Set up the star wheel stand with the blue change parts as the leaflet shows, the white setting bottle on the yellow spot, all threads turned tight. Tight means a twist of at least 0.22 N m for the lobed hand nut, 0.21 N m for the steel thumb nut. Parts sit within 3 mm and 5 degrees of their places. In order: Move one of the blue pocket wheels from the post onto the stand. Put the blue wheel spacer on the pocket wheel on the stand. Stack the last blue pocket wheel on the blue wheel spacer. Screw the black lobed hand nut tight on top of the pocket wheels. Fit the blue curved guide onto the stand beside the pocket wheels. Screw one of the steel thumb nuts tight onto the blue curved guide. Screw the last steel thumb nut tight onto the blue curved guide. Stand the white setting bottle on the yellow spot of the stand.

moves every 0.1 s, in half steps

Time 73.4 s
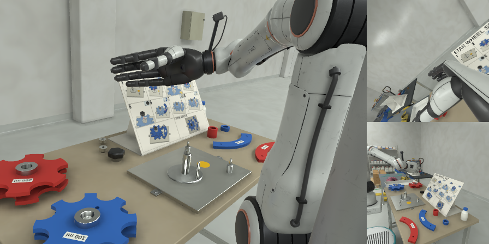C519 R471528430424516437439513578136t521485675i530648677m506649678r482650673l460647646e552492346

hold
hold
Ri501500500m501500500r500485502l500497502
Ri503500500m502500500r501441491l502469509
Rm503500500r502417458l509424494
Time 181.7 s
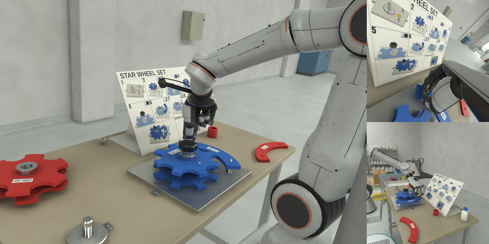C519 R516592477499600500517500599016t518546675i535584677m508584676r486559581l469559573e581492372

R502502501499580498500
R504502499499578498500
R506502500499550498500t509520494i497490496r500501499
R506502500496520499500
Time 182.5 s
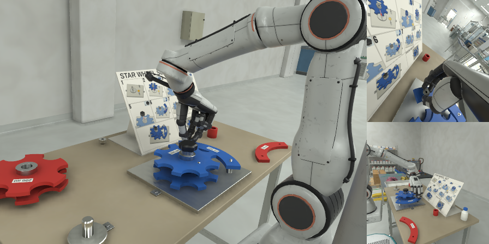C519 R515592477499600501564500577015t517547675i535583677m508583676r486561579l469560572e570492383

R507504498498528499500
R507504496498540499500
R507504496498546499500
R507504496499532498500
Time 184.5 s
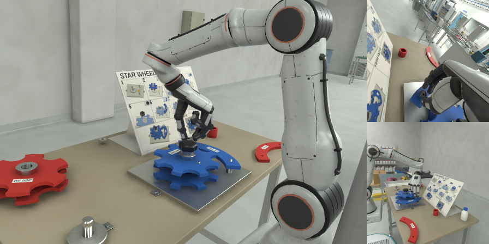C519 R517588477500600501597499526017t517544675i534585677m509579674r486561579l469560572e558495395

R448470479499496502500t501496500i500506500m500508501r500499502l500499502
R416478466498492499500t502489501i500511501m500516502r500499505l501498505
R395480461498488499500t503488502i500513501m500517503r500498505l502496506
R385490460500486500500t502493501m500512502r500498509l501498507
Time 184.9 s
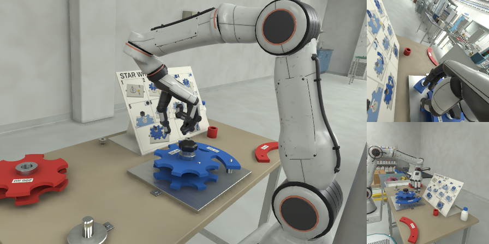C519 R501582470501600501595499531040t520535676i534597678m509595676r486559584l469557577e552497396

R383500459499484502500r500499506
R382508461497482503500t501499500r500501505l500500504
R383512466497482503500r500500503
R381516471497480503500m500501500r500500503l500500502
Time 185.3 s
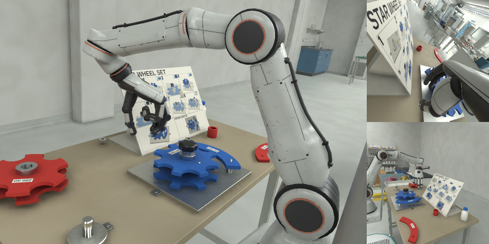C519 R475583462501600501591498542047t521532676i534601678m509600677r486558591l469556582e537504398

R382520478499480504500r500499502l501500502
R384524491499482504500
R394526508499482504500
R414528534499484504500
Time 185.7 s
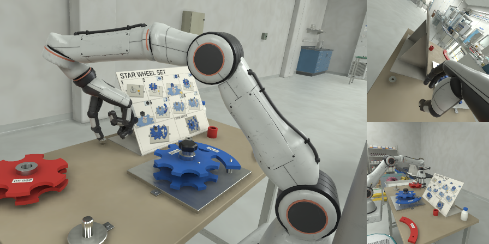C519 R450588460502600501585498553048t521532676i534601678m509601677r486557593l470556584e519516400

R435526555499486504500
R453530580499486504500
R469530597501486504500
R486524589501490504500
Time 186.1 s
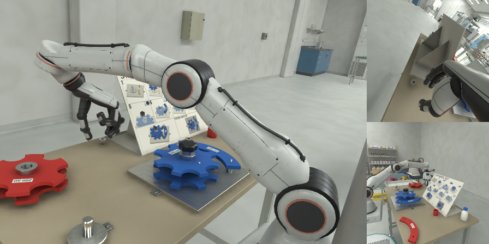C519 R438595476502600500579499561048t521532676i534601678m509601677r486557593l470556584e508533409

R495516569501494504500
R499508548
R500502529501496502500
R501498513
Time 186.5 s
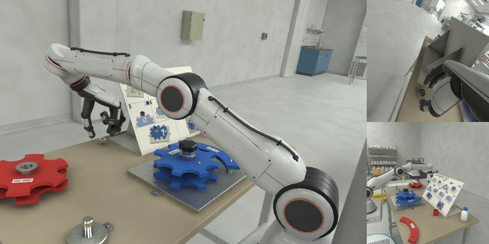C519 R437598487501600500577500564048t521532676i534601678m509601677r486557593l470556584e506540414

hold
hold
hold
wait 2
R504498501
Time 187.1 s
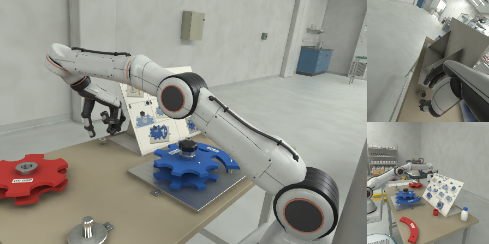C519 R437598487500600500577500564048t521532676i534601678m509601677r486557593l470556584e506539414

hold
hold
hold
R504504499t500504500i500496500m500496500
R504512499
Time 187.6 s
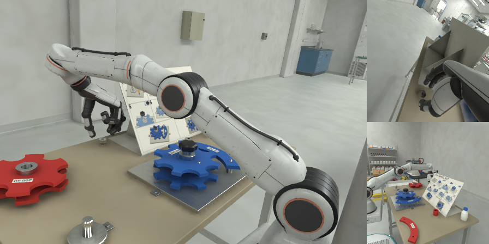C519 R437598487500600500577500564046t521533676i534600678m509600677r486557593l470556584e507539414

R504518499t500504500i500496500m500496500
R504520501t500503500i500496500m500496500
R504520499t500503500i500496500m500496500
R504518499t500503500i500496500m500496500
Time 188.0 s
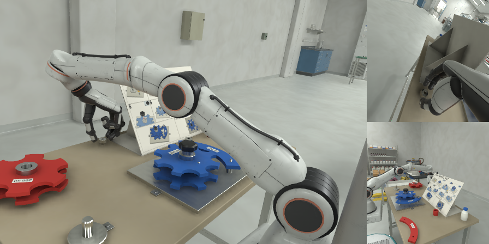C519 R437603487500600500577500564035t522537676i534594678m509594677r486557593l470556584e507539414

R504510501t500504500i500496500m500496500
R502506501i500496500m500496500
Rt500504500i500496500m500496500
Rt500504500i500495500m500496500
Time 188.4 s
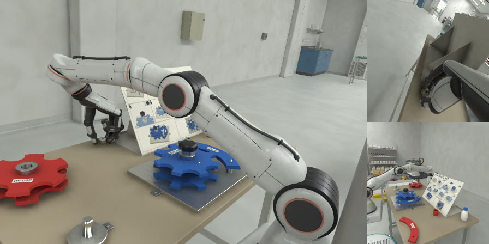C519 R437605487500600500577500564026t522541676i534589678m509589677r486557593l470556584e507539414

Rt500504500i500495500m500496500
Rt500504500i500495500m500496500
Rt500499500i499500500m500496500
Rt500504499i499497499m500499499
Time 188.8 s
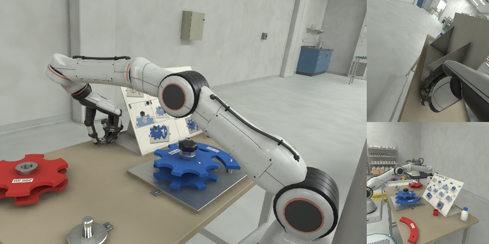C519 R437605487500600500577500564020t522543677i534585678m509585678r486557593l470556584e507538414

Rt501516495i498492497m500495497r500500497l500500498
Rt502522494i498490497m500493497r500500496l501500496
Rt502520494i498490497m500492497r500500496
Rt503518495r500500496l501501496
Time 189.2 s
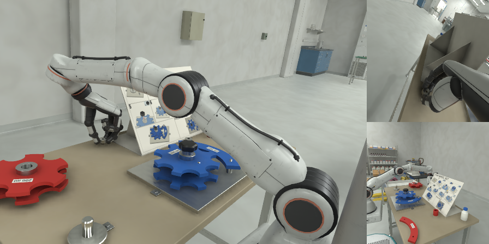C519 R437605487500600500577500564017t521547676i534585678m509585677r486557590l470556581e507538414

Rr500500496l501501496
Rr500501496
R504496501r500501496l500501497
R504484501
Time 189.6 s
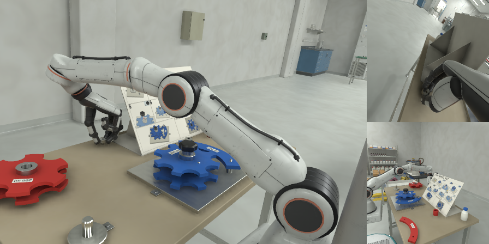C519 R438605487500600500577500564017t521546676i534585678m509585677r486558585l470557576e507538414

R504474495r499501496l500501497
R504470470
R508472442500502500500r499501497l500501498
R520466414500506500500t503519494i498489496m499491496r500502498
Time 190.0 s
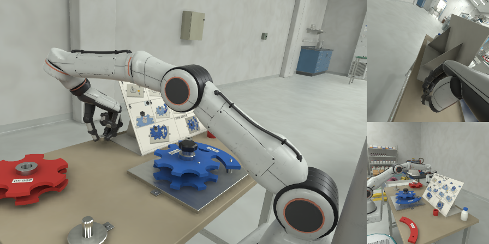C519 R438600481500600500577500564017t521546676i534585678m509585677r486558581l470559573e509533411

R533462401500508500500t503522493i498487496m499490496l500501499
R554460409500508500500t503525492i498486495m500489495r500502499
R575460425499508498500t504526491i497485495
R597462448497508497500
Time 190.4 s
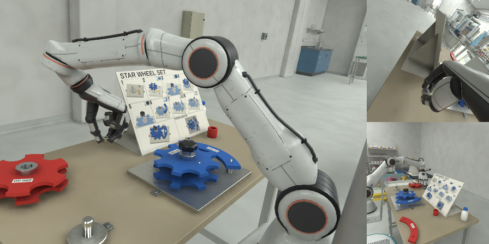C519 R449592462499600502581500559016t521547676i534584678m509584677r486561579l469560572e521514400

R611466466496510499500m499489495
R619468483497512497500
R624470493497512497500
R626474502499512498500
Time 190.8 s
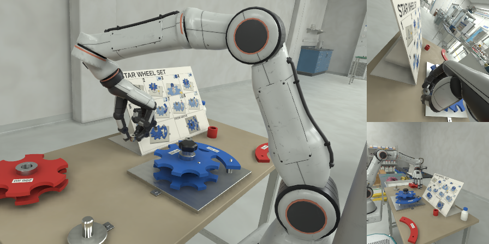C519 R473586457498600500585501553015t521547676i534585678m508584677r486561579l469560572e541501394

R629476505499512496500
R626478508499512496500
R626480510499512496500
R626482508499512496500
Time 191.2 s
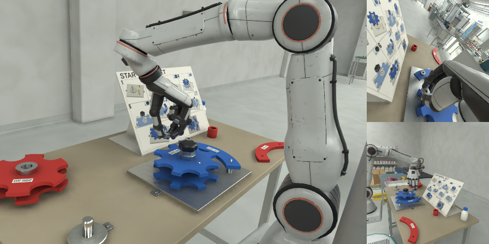C519 R500581458498600500589502546015t521547676i534585678m508584677r486561579l469560572e561494387

R628486504499512496500
R628494496499512496500
R624504488501510496500
R618516479501510496500
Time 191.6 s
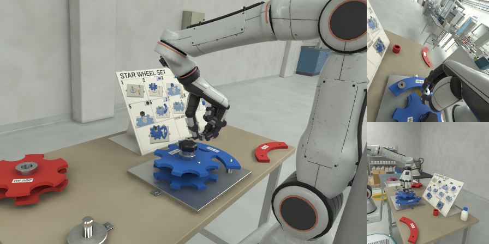C519 R528581458498600500592502539015t521547676i534585678m508584677r486561579l469560572e578492377

R610526470499508496500
R587530472499506496500
R563528476
R539518486501504496500
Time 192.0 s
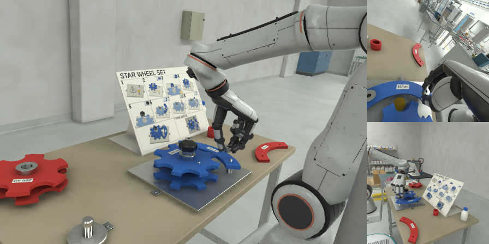C519 R546587452498600500594502535015t521547676i534585678m508584677r486561579l469560572e588494366

R523510492
R509504498
Rt503518494i498487495m500493497r499501499
R499500502499500498500t503516495i498488496m500494497
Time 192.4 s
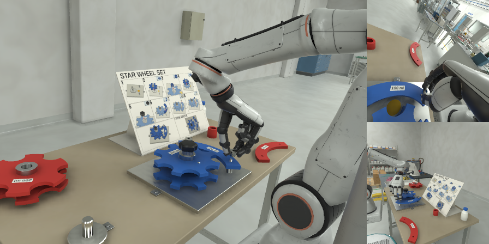C519 R549588451499600500594501534016t521547676i534584678m508584677r486561579l469560572e589494364

hold
R500498500t503517495i497489496
hold
hold
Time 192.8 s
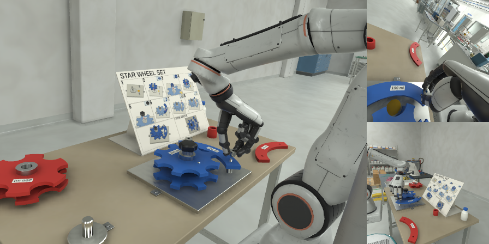C519 R549588451500600500594500534016t521547676i534584678m508584677r485561579l469560572e589494365

hold
hold
hold
R500500500
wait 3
R498514499
R495524496
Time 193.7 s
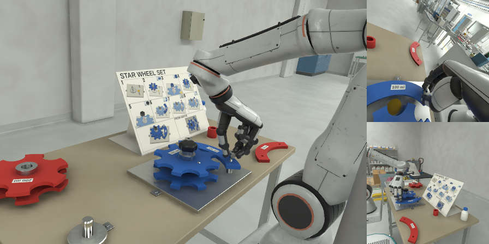C519 R549591450500600500594500534016t521547676i534584678m508584677r485561579l469560572e589494365

R497518497
Rt504520494i497487495m500493497
Rt504523493i497486495m500491497
Rt504525491i497484494m500490496
R500502500500504500500
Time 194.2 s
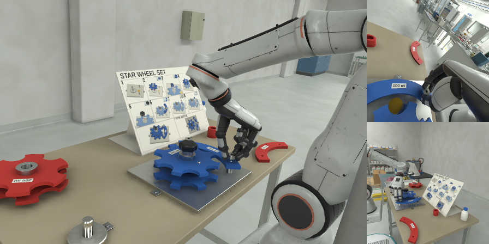C519 R549592450500600500594500534016t521547676i534584678m508584677r485561579l469560572e588494366

R500502500500522500500
R500502500499542502500
R499502502499562502500
R500502500498570499500
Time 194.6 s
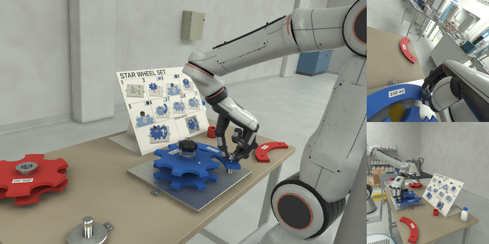C519 R549592450500600501600500505015t521547676i534584678m508584677r485561579l469560572e581492372

R500504500498574499500
R502504501499576502500
R502504501499576502500
R502504501498570501500
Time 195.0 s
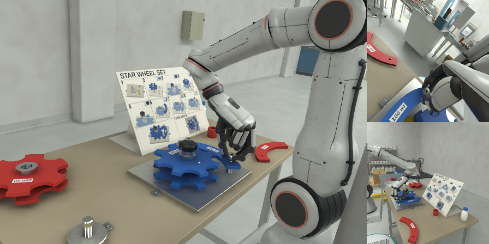C519 R548592450500600501588500452015t521547676i534584677m508584677r485561579l469560572e573492383

R502504501498544501500
hold
R502502499500502500500
Rt506525492i497485495
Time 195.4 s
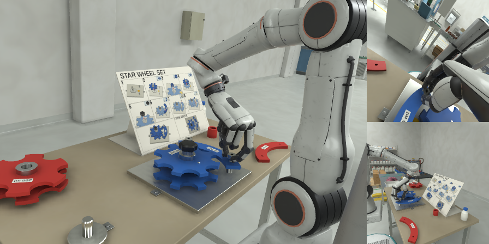C519 R548591450500600500576500436015t520547676i534584677m508583677r485561579l469560572e571492386

R503502497t505519494i498489496m500493497
R511502491t501507498i499496499m500498499
R521500483t499500500i500501500m500501500
R533500486500496500500t500501499i500503500m500503500
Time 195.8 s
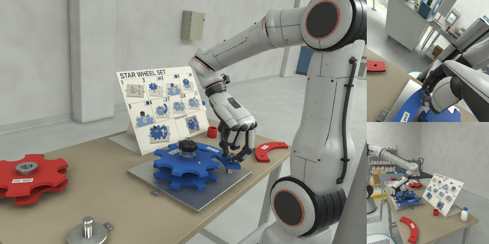C519 R550591449500600501577500436021t520540677i534582677m508582676r485561579l469560572e572492384

R541500495500490500500t500505499i500505501m500504501
R542502497498488499500t502509498i500504500m500503500
R541502495499488498500t505512498i500507500m500507501r500499502l500499502
R534502482499490498500t504511497i500512500m500512501l500500504
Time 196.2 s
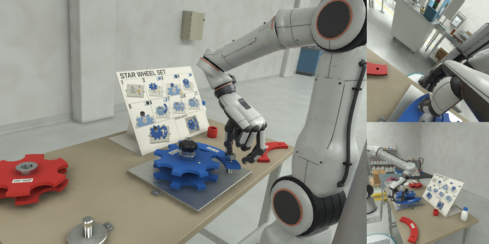C519 R557591449499600501582501442041t523526678i534588677m508588677r485561580l469559573e575492380

R522502473499488498500i500512501m500512501r500497508l500498505
R508500471501486498500t496503498r500498506l501497508
R497500472499488498500t492502499r501496506
R486500475498486499500t490498500r501498505l501500502
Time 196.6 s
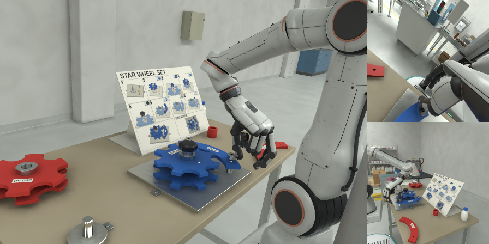C519 R560591444500600501586501449038t527540674i534600678m508600678r486557588l469556581e579492374

R476500483498486499500t490494501r500499504l501500502
R470500496498486499500t491489502l501500502
R471502509500486500500t495487502m501501500r500501502
R478502521500488500500t499487502r500501502l500499502
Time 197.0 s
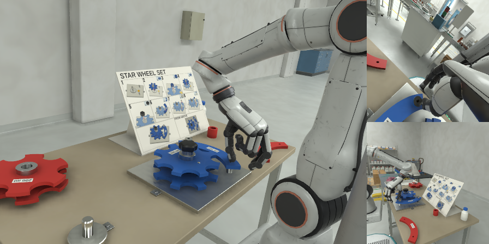C519 R555592443500600501591500458043t515536675i534600678m509600678r486556592l470556583e579492374

R486500527500488500500t502491502
R495498532499488502500t504495501
R506498531499488502500t505499501
R518500526500488500500t504502500l501500500
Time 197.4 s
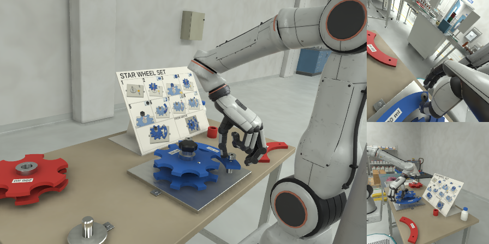C519 R553592449500600500594500466054t518525677i534600678m509601678r486557593l469555585e576492377

R524500519502488501500t504504500
R529500508502488501500t504507500
R532498498501488498500t502508499
R528498489501488498500t500511499
